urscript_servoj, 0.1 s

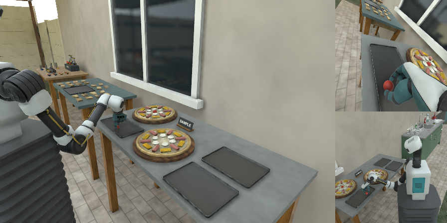R joints 20 4 103 22 -89 -12, 515 -187 33, -5 12 -99, 93 36 0, 15, tips 15 25 124, 15 67 125, 7 44 71, -10 40 63, -21 40 57. Torso joints 396. Base. Camera -453 -925 585, 87 35 -36, 37 -93 0
servoj([0.3426, 0.0652, 1.8041, 0.3774, -1.5476, -0.2176])
rq_move(215)
set_thumb([0.015, 0.025, 0.124])
set_index([0.015, 0.067, 0.125])
set_middle([0.007, 0.044, 0.071])
set_ring([-0.010, 0.040, 0.063])
set_little([-0.021, 0.040, 0.057])
set_torso([0.396])
set_base([0.000, 0.000, 0.0000])

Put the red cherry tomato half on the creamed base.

servoj([0.3700, 0.1450, 1.8739, 0.4423, -1.6237, -0.1407])
rq_move(254)
set_thumb([0.015, 0.032, 0.123])
set_index([0.015, 0.061, 0.124])
set_middle([0.006, 0.044, 0.069])
set_ring([-0.010, 0.040, 0.061])
set_little([-0.021, 0.040, 0.056])
